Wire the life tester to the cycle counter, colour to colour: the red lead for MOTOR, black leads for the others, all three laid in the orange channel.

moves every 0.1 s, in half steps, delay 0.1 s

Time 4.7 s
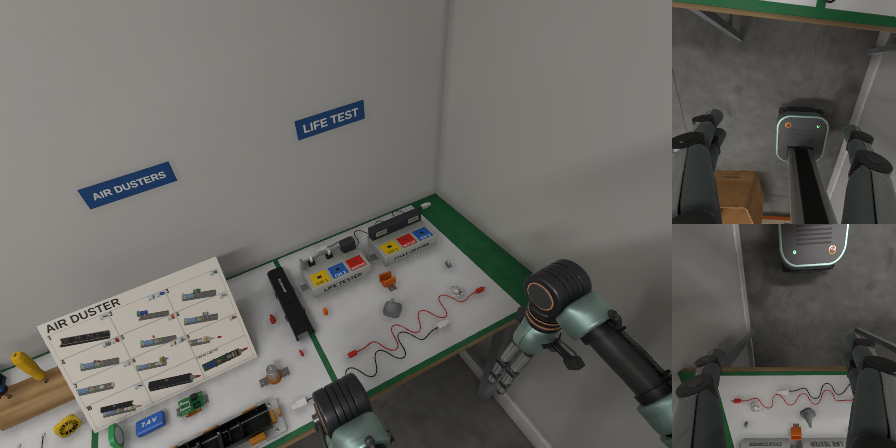C541 R569682347500600500412500453126t500425646i512574647m488574647e605635277 L483697312500600500588500547126t500575645i512426647m488426647e517632240

R501498498 L501498498
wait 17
R501496498t500501500i500499500m500499500 L501496498501502498500t500499500i500501500m500501500
R496488503501506503500t500509500i500491500m500491500 L497484501505508494500t500491500i500509500m500509500
R490476511503514504500t500512500i500488500m500488500 L492468507511514490500t500488500i500512500m500512500
R482456520504526506500t500511500i500489500m500489500 L489446515513526495500t500489500i500511500m500511500
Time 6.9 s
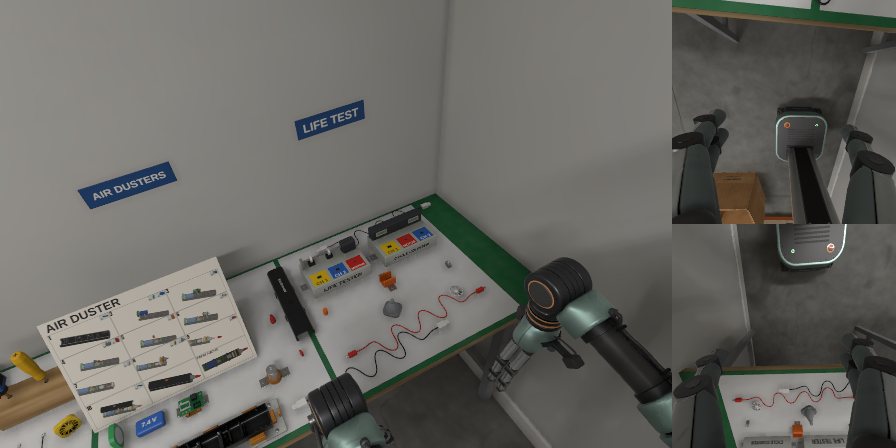C541 R568681348499600500410499456120t500430646i512568647m488568647e605635278 L482695312503600502590496543121t500570646i512432647m488432647e516632240

R475438530505536509500t500508499i500490499m500490499 L485424522514538502500t500492500i500511500m500511500
R468424540507544510500t500506500i500489500m500489500 L482404529515550509500t500493500i500511500m500511500
R463414547507552512500t500506500i500489500m500489500 L480390533517556515500t500494500i500511500m500511500
R460410548507554514500t500506500i500488500m500488500 L479382535517558517500t500494500i500511500m500511500
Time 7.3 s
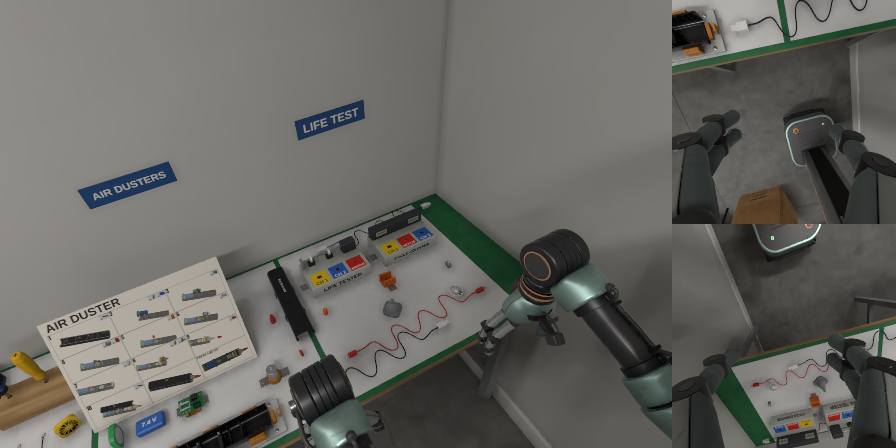C541 R562667356494600506402495482096t500441646i512554647m488554647e602633284 L479677318502599513599496514096t500558646i512446647m488446647e514632240

R461408546507554514500t500507500i500496500m500496500 L479382535516558518500t500494499i500511496m500511496
R461408546507554512500t500508500i500496500m500496500 L478382534514558522500t500493499i500511492m500511492
R460408548507556512500t500508500i500497500m500497500 L478384534513558524500t500492500i500513486m500513486
R458406547509556513500t500501500i500495500m500495500 L479382535510558527500t500491497i500512487m500512487
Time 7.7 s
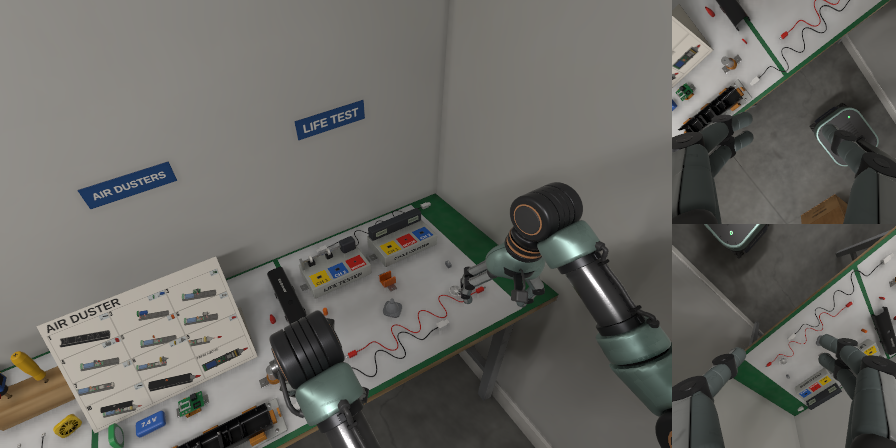C541 R554650365488598513402486517082t500448646i512547647m488547647e594628293 L474656325497597523597509477076t500552645i512458643m488458643e512629247

R461408546509556513500t500516499i500483498m500483498 L479382535509556528500t500491494i500511492m500511492
R461410546507554514500t500503500i500499500m500499500 L480384533508554530500t500491490i500510496m500510496
R461412546506552516500t500505500i500497500m500497500 L480388533504552533500t500487487i500506499m500506499
R465416541508548517500t500496500i500508501m500508501 L483396532502546534500t500489490i500506500m500506500
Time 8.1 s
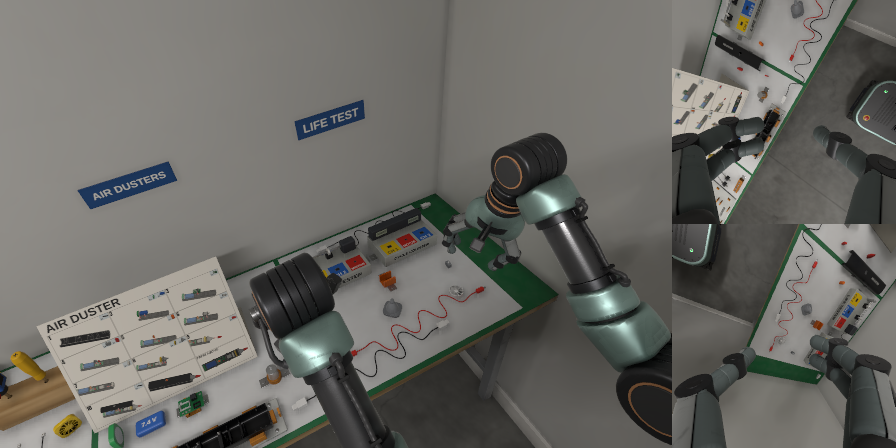C541 R544628377486596525422474557062t500459646i512538646m488538646e584619303 L469628334487593534571532438047t500539638i512474631m488474631e508622258

R471430533507540514500i500505500m500505500 L486412526500536533500t500491494i500504500m500504500
R480450524504528511500 L491436515498524528500t500494498
R489468515503518508500 L496458509498514519500t500495500
R496484505t500499500 L498478504498506510500t500494500
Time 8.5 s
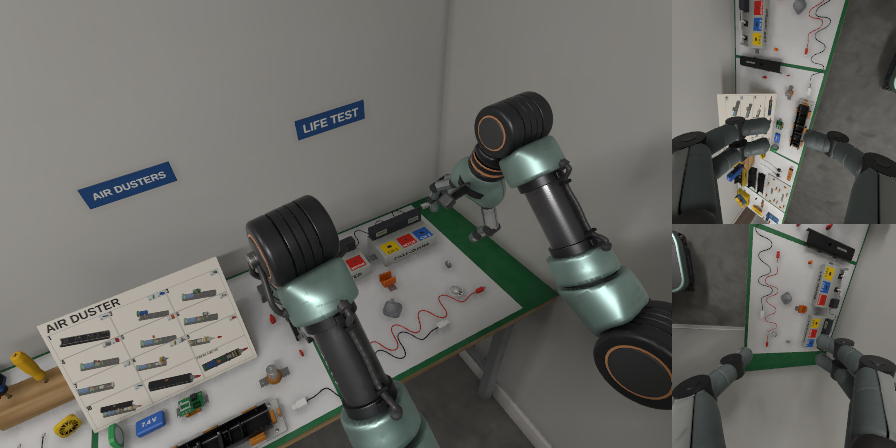C541 R538615384485594532443465574071t500456646i512543647m488543647e578610310 L465611339476589537546545423032t500527629i512479631m488479631e509614267

R500492500501502503500 Lt500496500
hold
hold
hold
R502500496
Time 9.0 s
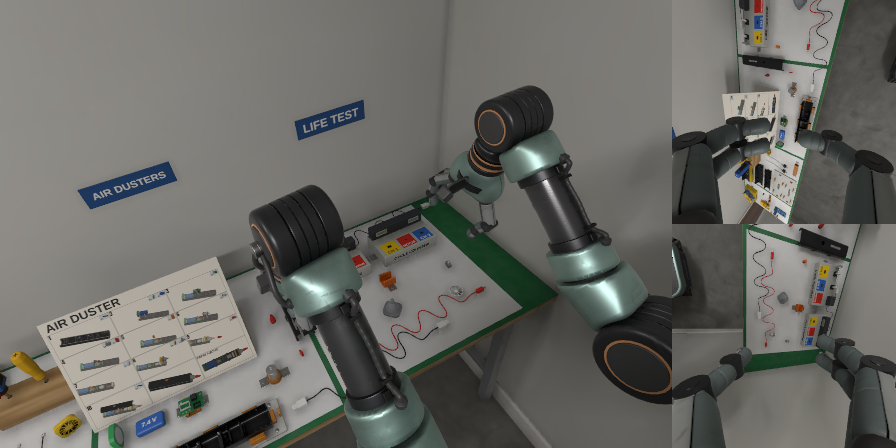C541 R538614385484593533445464575072t500455646i512544647m488544647e578608311 L465610340474589537544545422027t500523630i512479631m488479631e509613269

L504498497
L504498495
hold
L502498496
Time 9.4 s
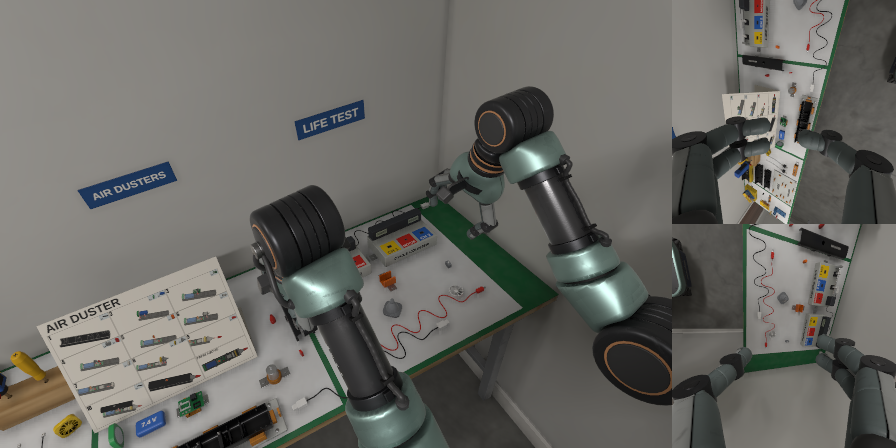C541 R538614385484593533445464575072t500455646i512544647m488544647e578609311 L465610340474589537544545422027t500523630i512479631m488479631e510613269

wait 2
B501500500
B506498499
B512496497
B518494496
B525492495
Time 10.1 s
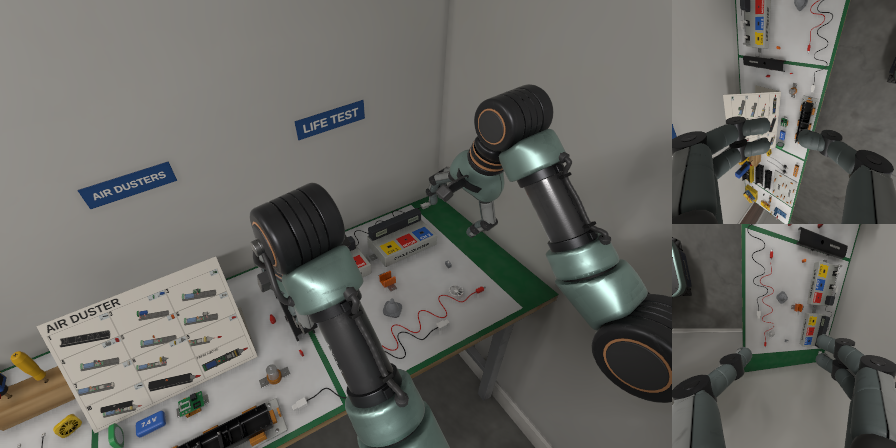C541 R538614386484593533445464575072t500455646i512544647m488544647e578609313 L465609341474589537544545422027t500523630i512479631m488479631e509613271

B531490494
B535488492
B540487491
B546485490
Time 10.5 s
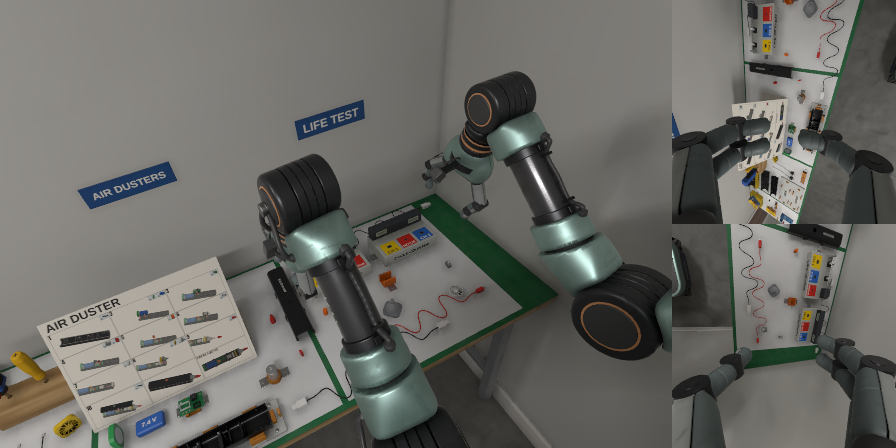C541 R538615401485593533446464576072t500455646i512544647m488544647e577608326 L465610358475589538542545421027t500523630i512479631m488479631e508613286

B549484490
B551483489
B554482488
B557481488
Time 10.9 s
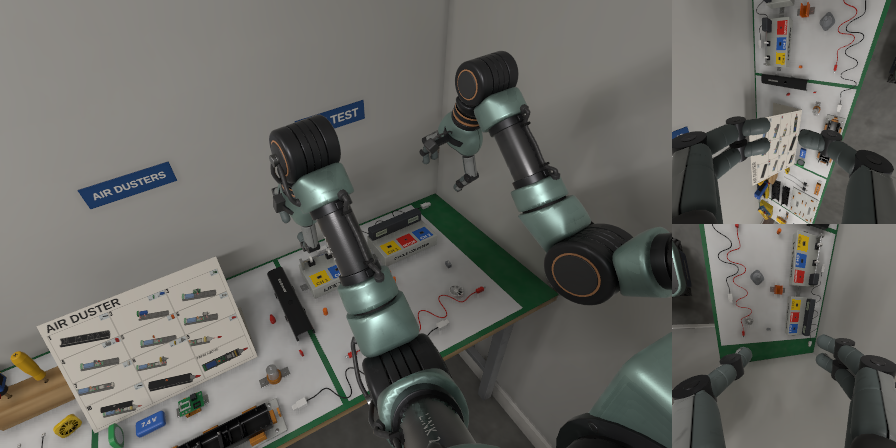C541 R540614424486593534449464578072t500455646i512544647m488544647e577609348 L466610383476589538540545420027t500523630i512479631m488479631e506613309

B560480488
B560480487
B560481487
B560481487
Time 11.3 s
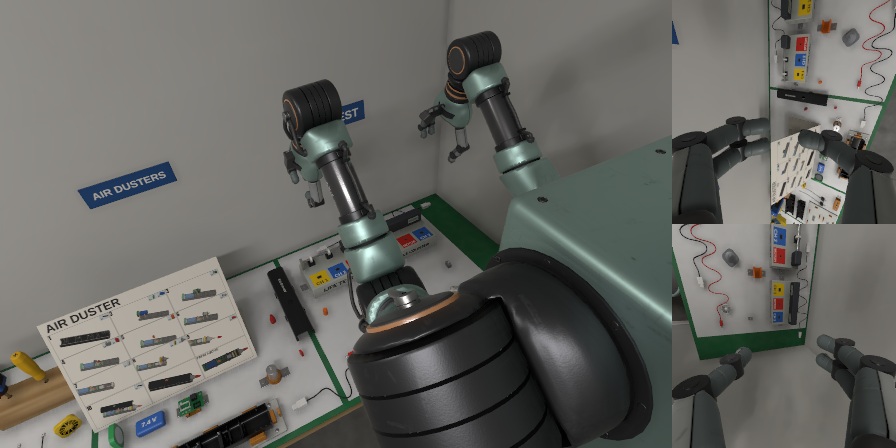C541 R543614448487593534451464580072t500455646i512544647m488544647e577609374 L467610409477589539537545419027t500523630i512479631m488479631e505613338

B559480488
B556481488
B554482488
B552483489
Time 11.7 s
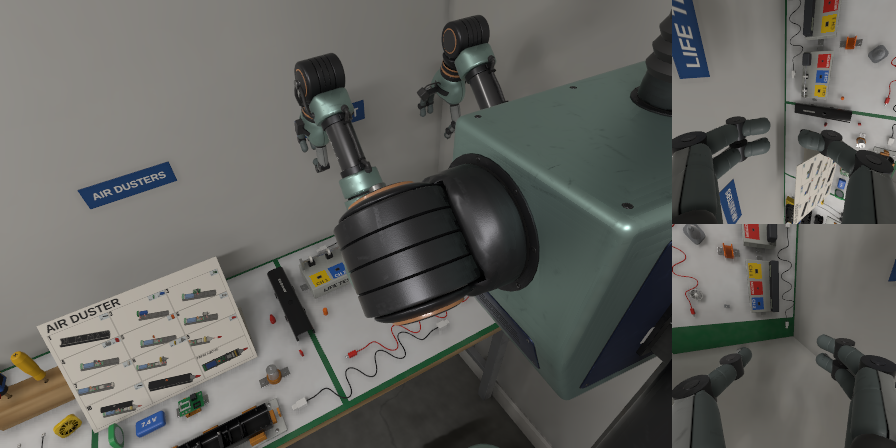C541 R548615479489593535455464582072t500455646i512544647m488544647e578609400 L470610444479589540534545417027t500523630i512479631m488479631e506613367

B548484490
B544485490
B539487492
B534489493
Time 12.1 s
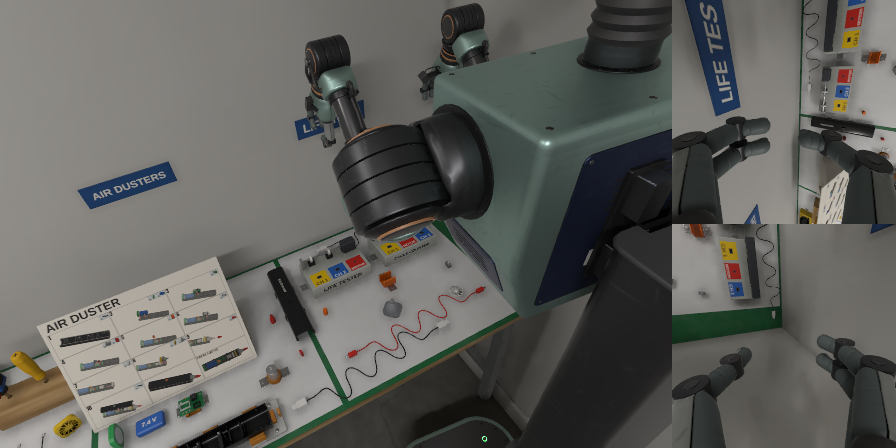C541 R553615502490593535458464583072t500455646i512544647m488544647e580609422 L474610469480589541531545416027t500523630i512479631m488479631e507613392

B530491494
B523493495
B517494496
B511496497
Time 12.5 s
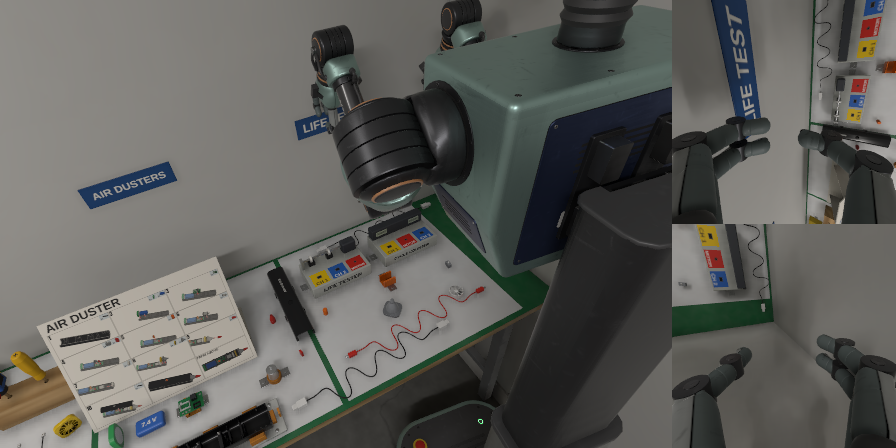C541 R555615516490593535459464584072t500455646i512544647m488544647e582609435 L476610484481589541529545416027t500523630i512479631m488479631e507613406

hold
hold
hold
hold
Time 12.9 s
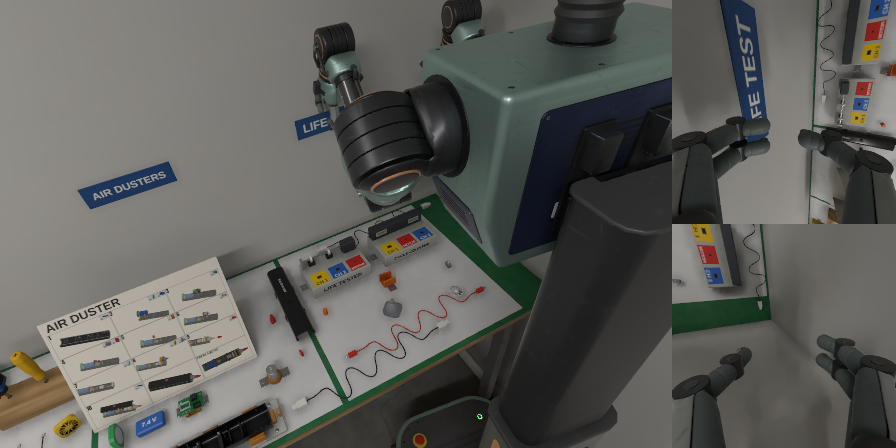C541 R557615519491593535460464584072t500455646i512544647m488544647e582609438 L477610488481589541529545416027t500523630i512479631m488479631e508613409

hold
hold
hold
hold
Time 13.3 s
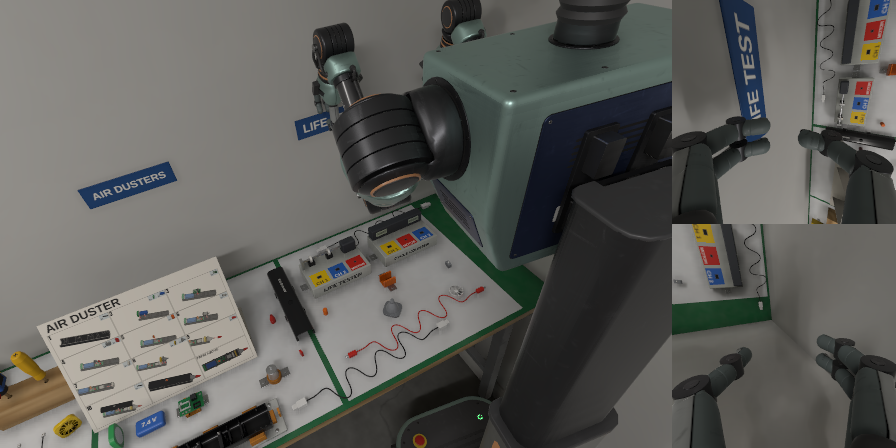C541 R556614518491593535460464584072t500455646i512544647m488544647e582609438 L477610487481589541529545416027t500523630i512479631m488479631e508613409

hold
hold
hold
R501502498 L501502498
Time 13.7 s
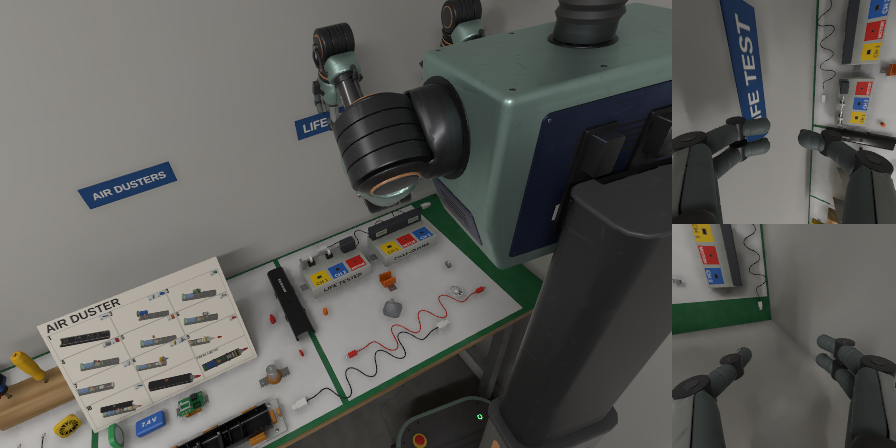C541 R556614519491593535460464584072t500455646i512544647m488544647e582609438 L477610487481589541529545416027t500523630i512479631m488479631e508613409

R500508500e501506503 L500508500e496508503
R501516498e500516504 L501516498e496516503
R501522498e500524504 L501522498e496524503
R501528498e501530503 L501528498e496530503
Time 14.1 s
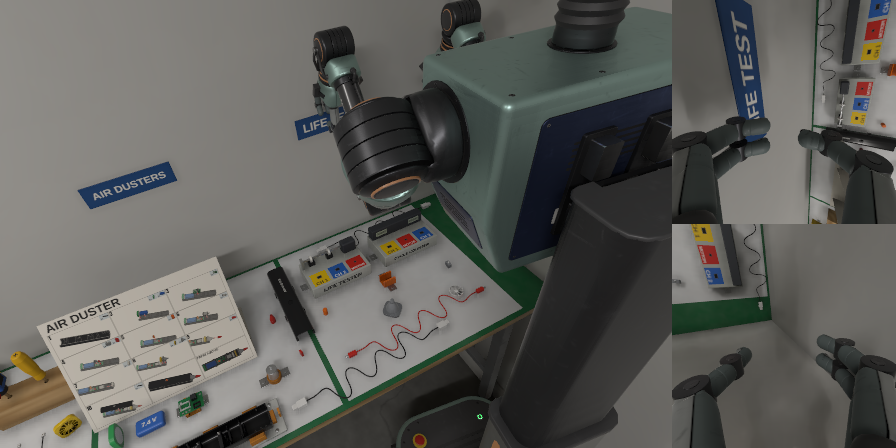C541 R556616519491593535460464584072t500455646i512544647m488544647e582611438 L477611487481589541529545416027t500523630i512479631m488479631e508615409

R502534496e501536503 L502534496e496536503
R502542496e501540503 L500542496e497542501
R501546498e502542501 L502546496e499544497
R501552498e503544499 L501552498e500546496
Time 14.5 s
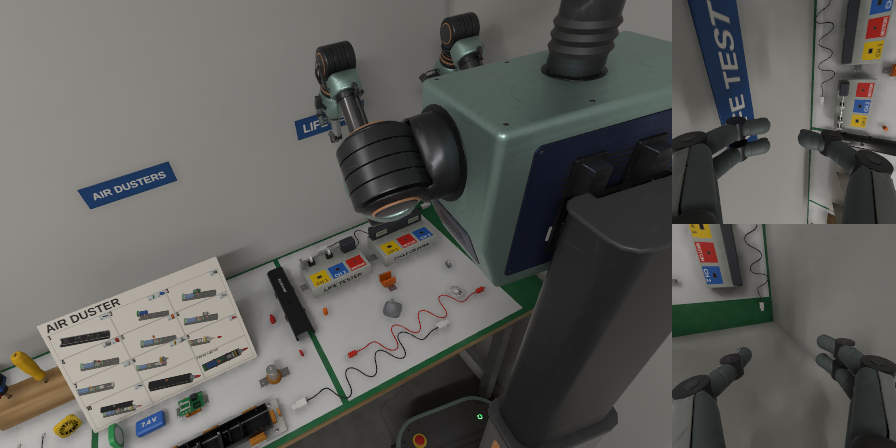C541 R556624519491593535460464584072t500455646i512544647m488544647e582619438 L477620487481589541529545416027t500523630i512479631m488479631e508623409

R502546496e502542501 L501546498e498542499
R502536496e501538503 L501538498e496538503
R500536496e500538504 L502536496e496538503
R499538497e500540504 L502538496e496540503
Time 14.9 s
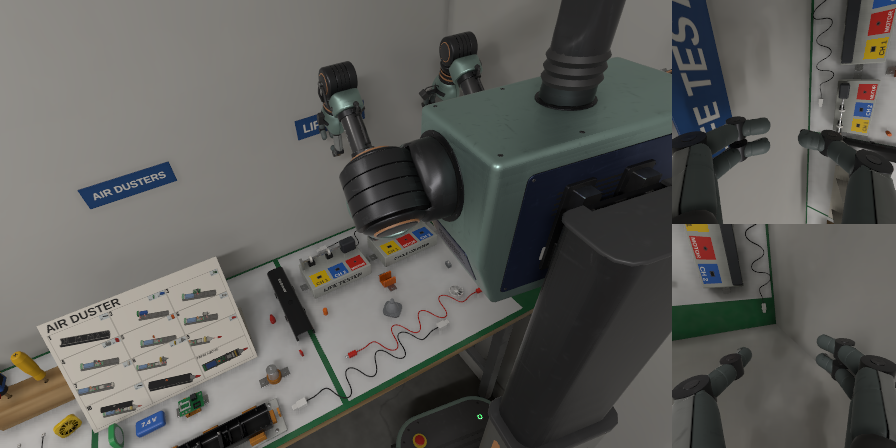C541 R556635519491593535460464584072t500455646i512544647m488544647e583628438 L477630488481589541529545416027t500523630i512479631m488479631e508632409

R501540498e501540503 L501540498e496542503
R501540498e501540503 L501540498e497540501
R501538498e501540503 L501538498e497540501
R502542496e501542503 L500540496e497542501
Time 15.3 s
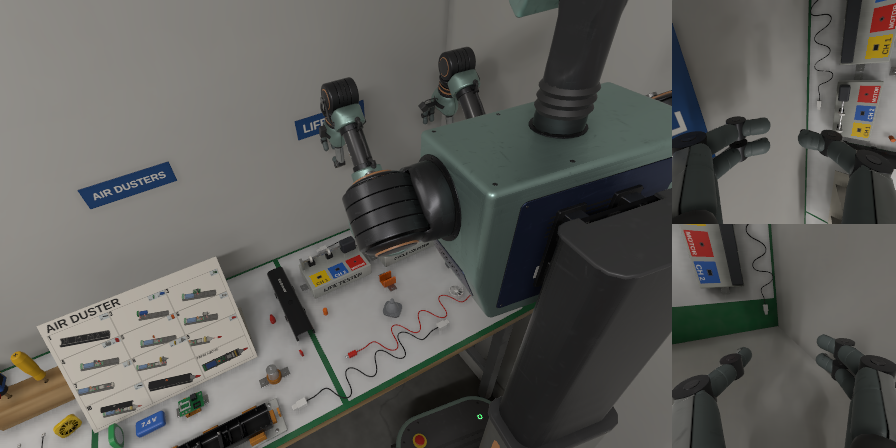C541 R556644519491593535460464584072t500455646i512544647m488544647e582637438 L477639488481589541529545416027t500523630i512479631m488479631e508641409

R502538496e501540503 L499538497e496540503
R501538498e501538503 L501538498e496540503
R501538498e501538503 L501540498e497540501
R501542498e501540503 L502542496e497542501
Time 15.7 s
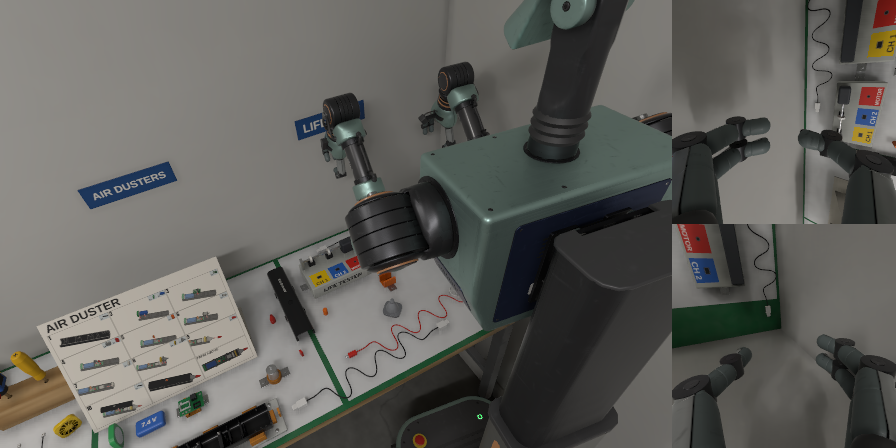C541 R556653519491593535460464584072t500455646i512544647m488544647e582646438 L477648487481589541529545416027t500523630i512479631m488479631e508650409

R501540498e501540503 L501540498e497540501
R499536497e501538503 L501536498e496538503
R500540496e501540503 L501540498e497540501
R502538496e501540503 L501538498e497540501
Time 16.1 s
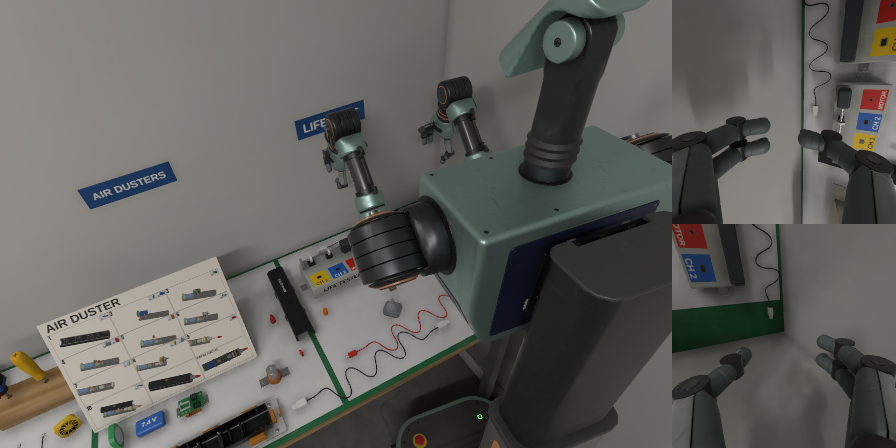C541 R556661519491593535460464584072t500455646i512544647m488544647e583655438 L477656487481589541529545416027t500523630i512479631m488479631e508659409

R501538498e501538503 L502538496e497540501
R501538498e501538503 L502538496e497540501
R501538498e501538503 L501538498e497540501
R501540498e501540503 L501540498e497540501
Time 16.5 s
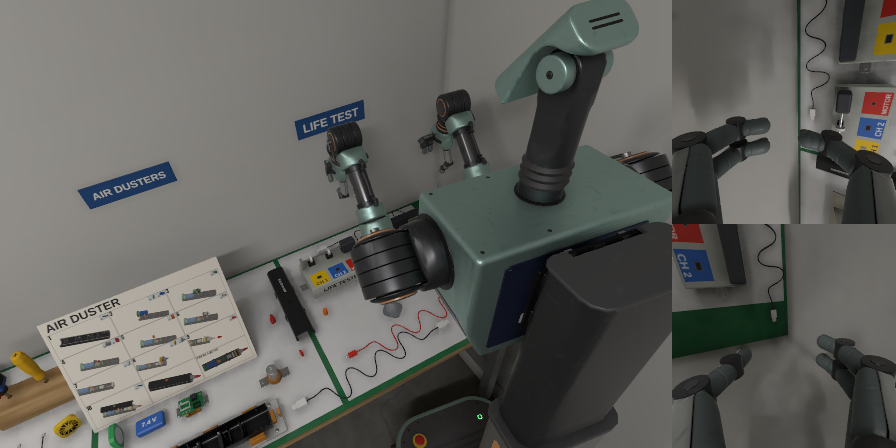C541 R556671519491593535460464584072t500455646i512544647m488544647e582664438 L477666487481589541529545416027t500523630i512479631m488479631e508668409

R501540498e501540503 L501540498e497540501
R501542498e501542503 L501542498e497542501
R501538498e501540503 L501538498e496540503
R501540498e501540503 L499540497e497542501
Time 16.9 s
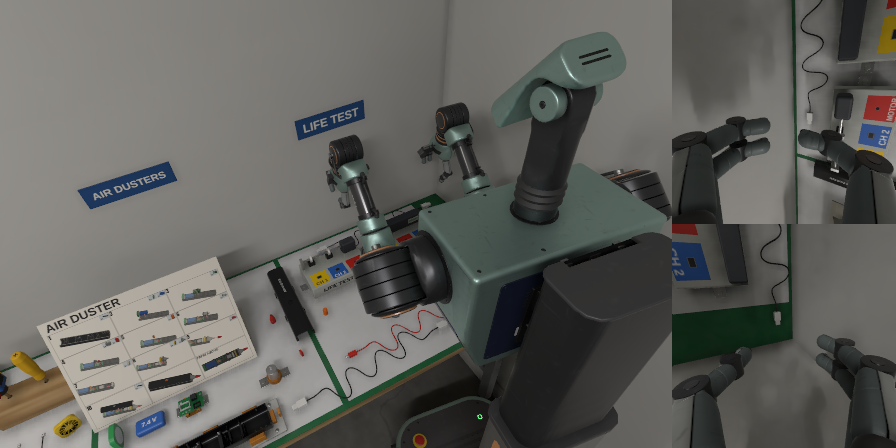C541 R556680519491593535460464584072t500455646i512544647m488544647e583673438 L477675487481589541529545416027t500523630i512479631m488479631e508677409

R500536496e499538502 L499536497e497540501
R500538496e499540502 L501538498e497540501
R501538498e501540503 L501538498e499540502
R501542498e501542503 L502542496e497542501
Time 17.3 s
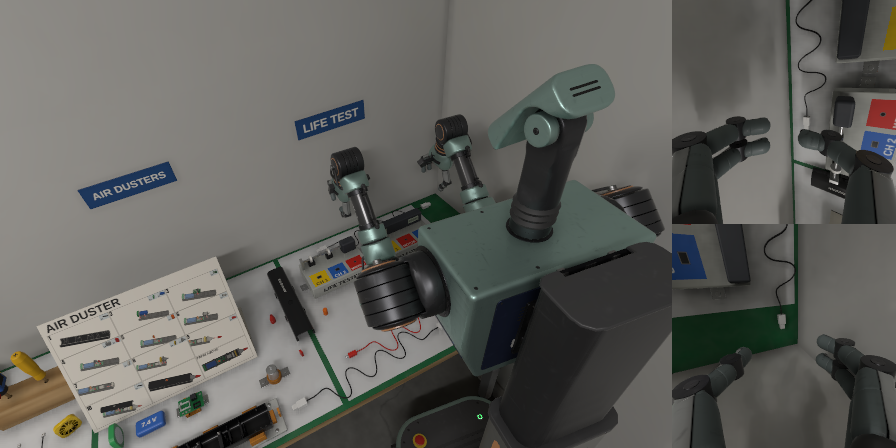C541 R556688518491593535460464584072t500455646i512544647m488544647e582682438 L477684487481589541529545416027t500523630i512479631m488479631e508686409

R501538498e501540503 L501538498e497540501
R501538498e501540503 L501538498e496540503
R501530498e499536506 L501532498e497536505
R501526498e499532506 L501526498e497532507
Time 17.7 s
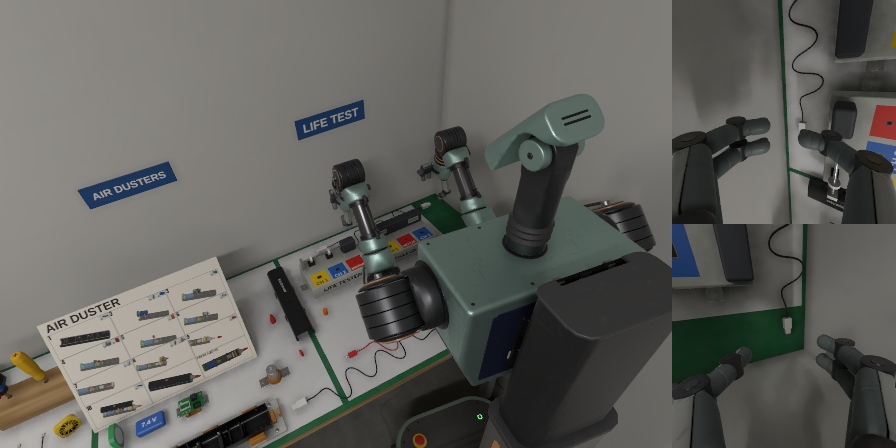C541 R556697519491593535460464584072t500455646i512544647m488544647e582691438 L477693487481589541529545416027t500523630i512479631m488479631e508695409

R501518498e500522504 L501518498e497522505
R501510498e501512503 L502510496e497512501
hold
hold
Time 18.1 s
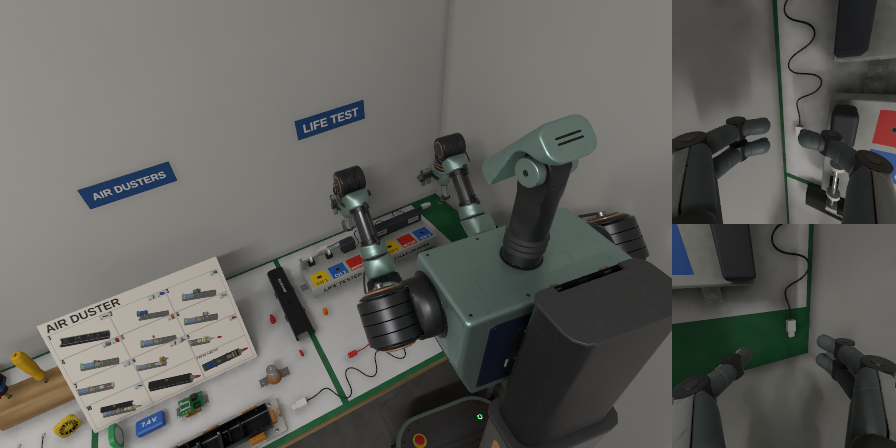C541 R556702519491593535460464584072t500455646i512544647m488544647e582696438 L477697487481589541529545416027t500523630i512479631m488479631e507701410

hold
hold
R498514504493500497500
R497528512485498495500
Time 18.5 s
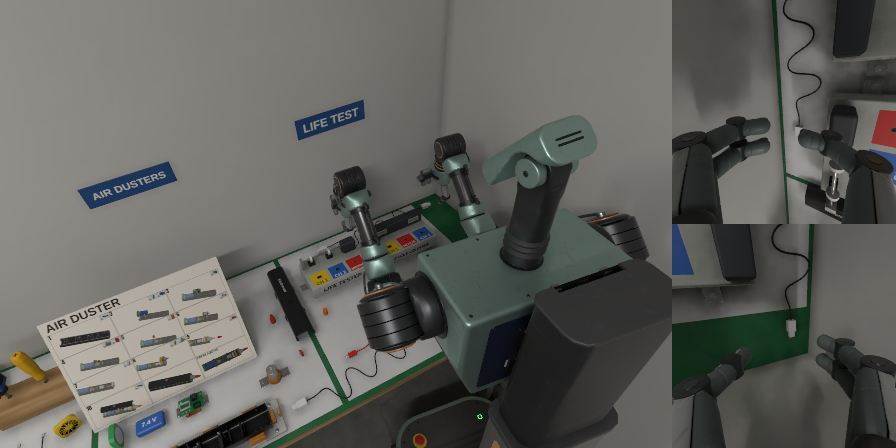C541 R556702519491593535460464584072t500455646i512544647m488544647e582696438 L477697487481589541529545416027t500523630i512479631m488479631e508701410

R495544524475498493500
R495554531469498490500
R496552527471498491500
R496546522475498493500
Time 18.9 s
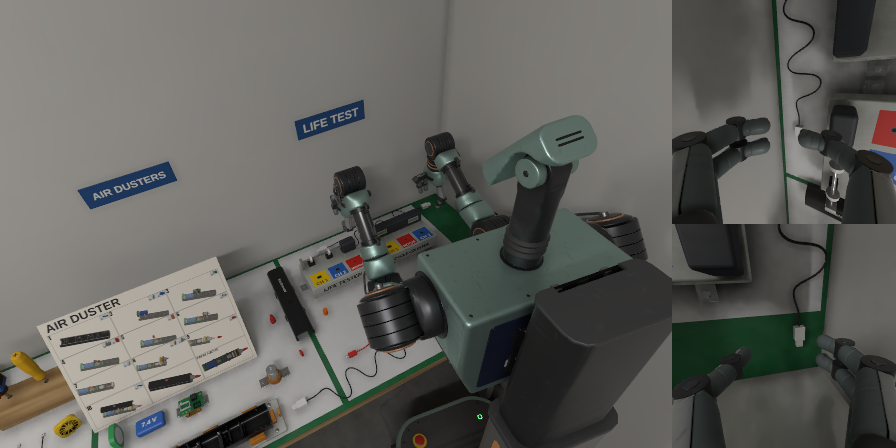C541 R555713524497599516457484589072t500455646i512544647m488544647e584689446 L477697487481589541529545416027t500523630i512479631m488479631e508701410

R497542516478500494500
R498540510485500495500
R500536504491500496500
R500530500
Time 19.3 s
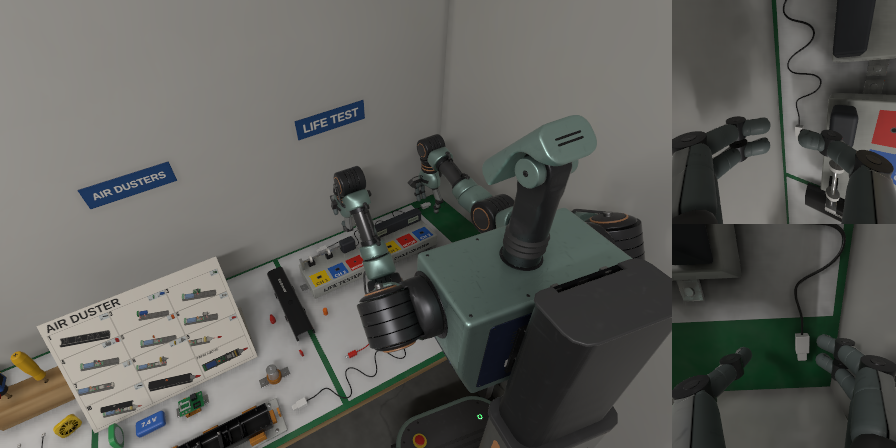C541 R555722527502600501456500590072t500455646i512544647m488544647e585678454 L477697487481589541529545416027t500523630i512479631m488479631e508701410

R503522495
R507514486
R510504478
R512500475
